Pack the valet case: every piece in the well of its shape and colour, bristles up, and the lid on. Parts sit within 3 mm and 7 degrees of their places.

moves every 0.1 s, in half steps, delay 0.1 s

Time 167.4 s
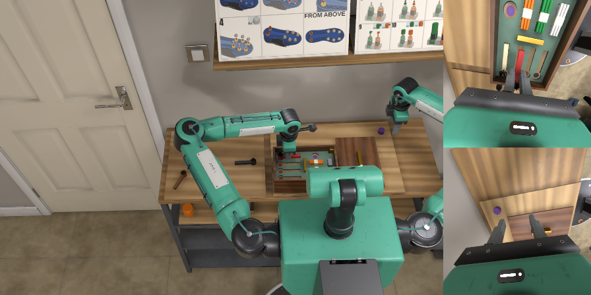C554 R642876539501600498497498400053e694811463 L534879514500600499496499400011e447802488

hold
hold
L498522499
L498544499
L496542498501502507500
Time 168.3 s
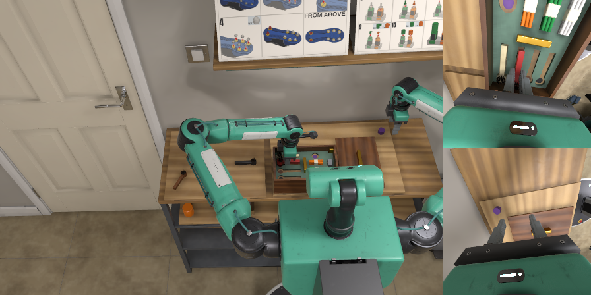C554 R642876539501600498497498400053e694811463 L534889514495600499496499400011e450806490

L503504497
L502502496502500496500e500500500
L499502497500500494500
L498502499499500491500
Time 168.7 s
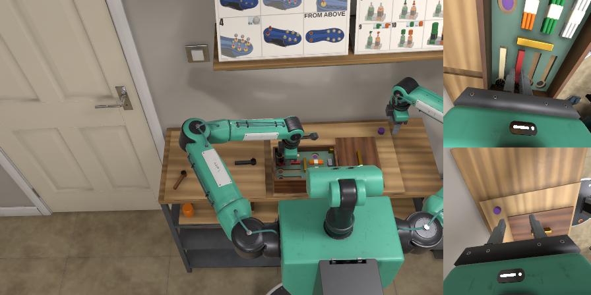C554 R642876539501600498497498400053e694811463 L535890513495600500496500400011e450807491

L496504498499500491500
hold
L499500497
hold
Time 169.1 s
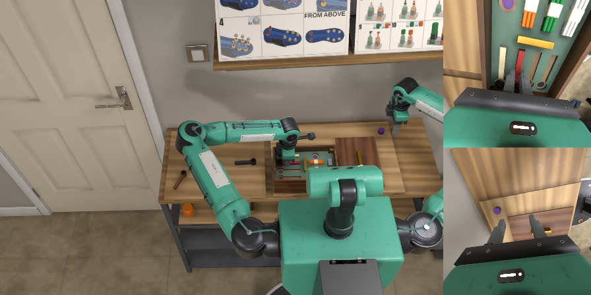C554 R642876539501600498497499400053e694811463 L534891514501600499496499400011e447809489

hold
L498498499500500500510
L498498499500500500506
hold
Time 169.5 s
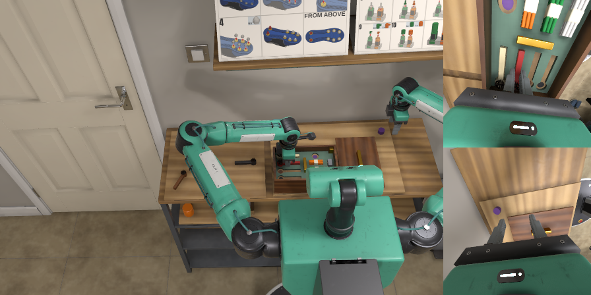C554 R642876539501600498497498400053e694811463 L534891514500600499496499400011e448809489

hold
hold
hold
L499486497
L499470497
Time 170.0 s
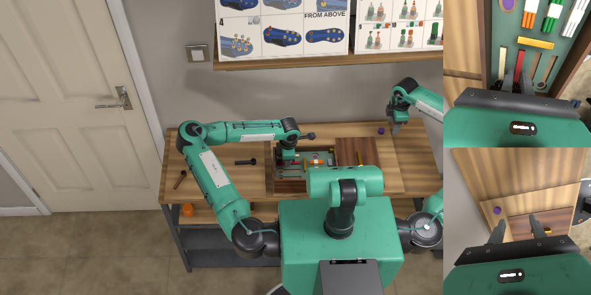C554 R642876539501600498497498400053e694811463 L534891514500600499496499400017e448809490

L499458497
L497452497
L479458498500494500500
L460468497500488500517e468482478
